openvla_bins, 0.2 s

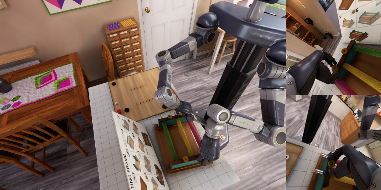R 234 111 840, 11 64 76, 99 -8 -7, 22, tips 15 27 124, 23 65 125, 7 65 126, -10 40 66, -21 39 59. L 281 291 682, 10 65 76, 32 -74 59, 24, tips 15 -27 124, 24 -66 125, 6 -65 125, -10 -40 66, -21 -39 60. Base. Camera 1715, -10 -64 -76

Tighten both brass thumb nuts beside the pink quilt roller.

127 128 128 129 138 141 18 128 129 128 128 128 128 128 125 128 128 128 128 128 128 128 128 128 128 131 140 141 52 128 129 129 128 129 128 128 129 128 128 128 128 128 128 128 128 128 128
